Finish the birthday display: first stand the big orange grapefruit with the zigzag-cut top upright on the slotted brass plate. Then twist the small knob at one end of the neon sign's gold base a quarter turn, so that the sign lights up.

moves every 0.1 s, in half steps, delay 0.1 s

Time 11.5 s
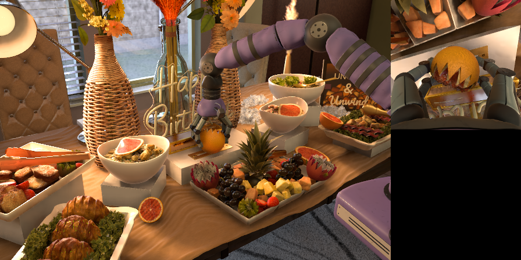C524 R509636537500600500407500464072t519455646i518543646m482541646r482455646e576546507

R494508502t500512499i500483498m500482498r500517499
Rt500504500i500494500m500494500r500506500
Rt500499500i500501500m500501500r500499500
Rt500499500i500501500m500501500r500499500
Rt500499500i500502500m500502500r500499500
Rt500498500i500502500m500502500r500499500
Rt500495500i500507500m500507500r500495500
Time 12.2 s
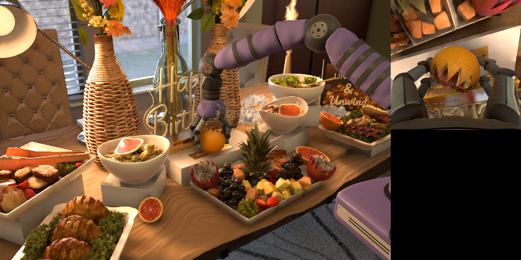C524 R509636536500600500407500464078t519452646i518545646m482543646r482452646e576547506

Rt500489500i500512500m500515500r500488500
Ri500512500r500488500
R497502503t499495500i500508500m500509500r500494500
Ri500503500
hold
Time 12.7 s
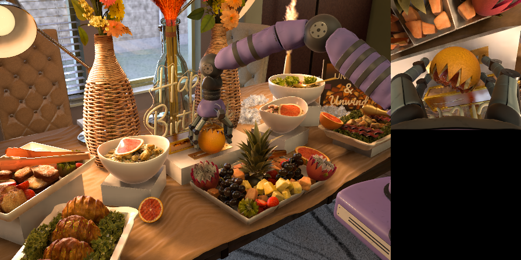C524 R509636536500600500407500464100t518442646i518558647m482558647r482441647e576546507

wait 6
R495504504
hold
R495504504
hold
hold
R494490502t500507500i500495500m500495500r500506500
R496474501t500513500i500489500m500489500r500511500
R496450501i500488500m500488500r500512500
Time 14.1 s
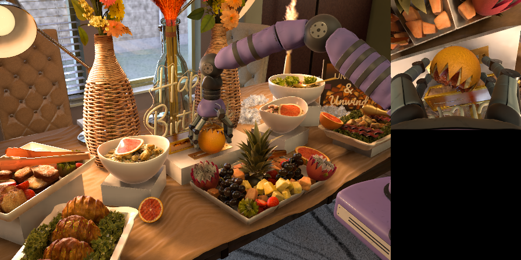C524 R509635537500600500407500464098t518443646i518557647m482557647r482442647e577546506

R498432501i500488500m500488500r500512500
R506422504496508501500t500503500i500488500m500488500r500512500
R514426512491516505500t500503500i500488500m500488500r500512500
R522452522488524508500t500505500i500488500m500488500r500512500
R528480527486530509500t500507500i500489500m500488500r500512500
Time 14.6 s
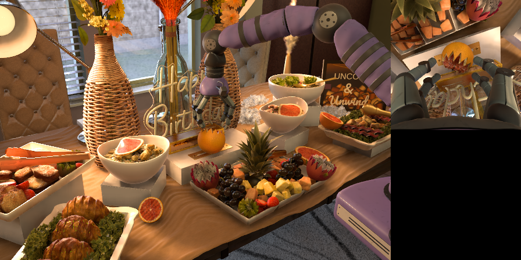C524 R512617537498600497405497470068t518456647i518539647m482540647r482460647e582539504

R528494527484532509500t500510500i500495500m500495500r500505500
R528496527485530511500t500512500i500495500m500495500r500505500
R526498527487530511500t500503500i500495499m500495499r500505499
R528498527484532509500t500509498i500481495m500482495r500518495
R528498527484532509500t500503500i500499500m500499500r500501500
